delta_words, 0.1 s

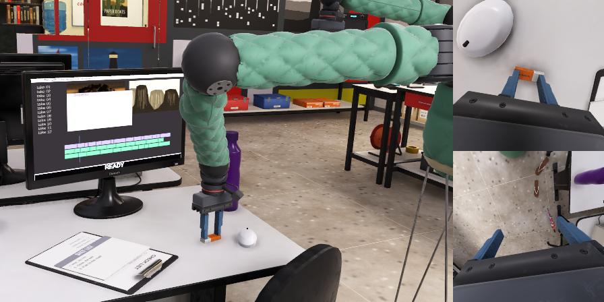R 351 132 1893, 0 100 0, -89 0 -46, 110. L -11 613 1425, 0 100 0, -76 0 -65, 37. Camera 1377, 1 25 97, 100 -5 0

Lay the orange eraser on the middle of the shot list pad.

R right 0 tipaway 0 L right 20 down 4 away 29 cw 2 open 1
